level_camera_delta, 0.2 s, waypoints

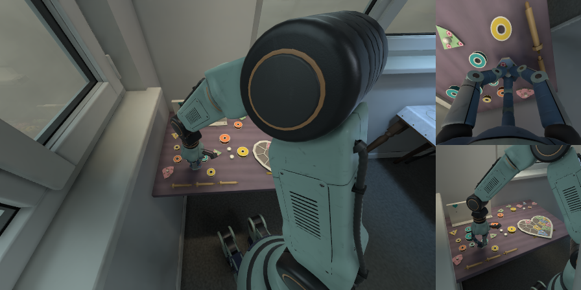R -99 561 326, -1 100 1, -79 -1 -62, 7, tips 0 -12 146, 10 5 146, -11 6 146. Base. Camera 632, 0 79 61, 100 0 0

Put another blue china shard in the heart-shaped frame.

R553500513499522499493t500506497i491495495m509495496
